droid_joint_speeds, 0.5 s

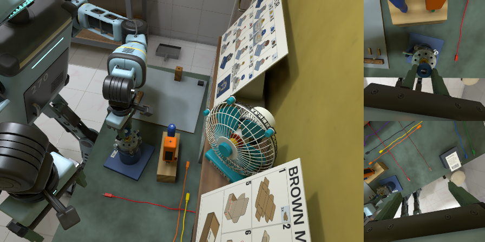R joints 149 52 -103 69 -74 116 -153, 499 -439 423, 0 -1 -100, -16 -99 0, 110. L joints 113 -6 -82 73 90 -99 75, 459 -105 205, 0 1 -100, -8 -100 -1, 34. Torso joints 455. Base. Camera 728 -528 943, -11 58 -81, 95 30 9

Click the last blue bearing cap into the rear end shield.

[0.00, 0.00, 0.00, 0.00, 0.00, 0.00, 0.00, 0.00, -0.02, 0.00, 0.00, 0.00, 0.00, 0.01, -0.01, 0.78, 0.000, 0.000, 0.000, 0.000]
